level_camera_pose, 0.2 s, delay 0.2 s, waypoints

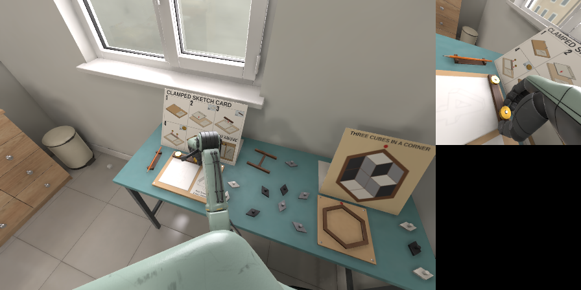R -99 701 542, 1 100 0, -42 1 91, 36, tips 20 29 148, 30 86 151, 8 83 150, -13 49 79. Base. Head 68 48. Camera 1500, 0 74 67, 100 0 0
R475675386501600500458501591036t500500500i500500500m500500500r500500500 B500500500 E500500

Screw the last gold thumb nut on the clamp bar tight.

R475675385500600500402500518031t499504500i501503499m500496500 B500500499
